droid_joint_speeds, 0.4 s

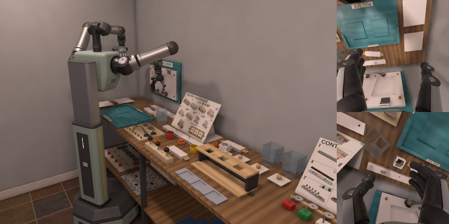R joints 125 53 -124 123 -75 14 65, 450 -281 1086, -1 0 -100, -1 100 0, 76, tips 0 -48 145, 23 46 146, 0 46 146, -23 46 146. L joints 141 18 -134 82 -75 51 13, 579 185 1284, -1 0 -100, 64 77 -1, 126, tips 0 76 145, 23 -74 147, 0 -74 147, -23 -74 147. Torso joints 828. Base. Camera -1395 -1385 1619, 83 45 -32, 48 -88 0

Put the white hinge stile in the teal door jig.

[0.00, 0.00, 0.00, 0.00, 0.00, 0.00, 0.00, 0.40, 0.000, 0.000, 0.000, 0.000, 0.000, 0.000, 0.000, 0.000, 0.000, 0.000, 0.000, 0.000, 0.00, 0.00, 0.00, 0.00, 0.00, 0.00, 0.00, 0.00, 0.000, 0.000, 0.000, 0.000, 0.000, 0.000, 0.000, 0.000, 0.000, 0.000, 0.000, 0.000, 0.000, 0.060, -0.013, 0.115]
